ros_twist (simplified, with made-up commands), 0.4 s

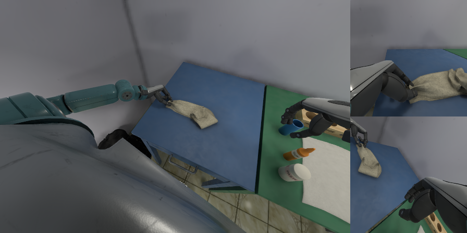R 480 -152 300, -3 -3 -100, 86 51 -5, 29, tips 15 25 124, 21 69 125, 4 69 125. L 464 281 135, 17 -69 -71, -97 -24 -1, 3, tips 16 -32 125, 16 -56 127, 6 -43 74. Base. Camera 160 39 605, 44 30 -85, 57 -82 0

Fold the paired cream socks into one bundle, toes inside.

right_twist: {linear: {x: -0.005, y: -0.161, z: 0.006}, angular: {x: 0.07, y: -0.09, z: -0.37}}
right_gripper: {position: 0.029}
right_thumb: {thumb_x: 0.000, thumb_y: 0.000, thumb_z: 0.000}
right_index: {index_x: 0.000, index_y: 0.000, index_z: 0.000}
right_middle: {middle_x: 0.000, middle_y: 0.000, middle_z: 0.000}
left_twist: {linear: {x: 0.001, y: -0.006, z: 0.019}, angular: {x: 0.08, y: 0.01, z: -0.02}}
left_gripper: {position: 0.000}
left_thumb: {thumb_x: -0.001, thumb_y: -0.004, thumb_z: -0.001}
left_index: {index_x: 0.000, index_y: 0.008, index_z: -0.002}
left_middle: {middle_x: 0.000, middle_y: 0.000, middle_z: 0.000}
cmd_vel: {linear: {x: 0.000, y: 0.000}, angular: {z: 0.000}}
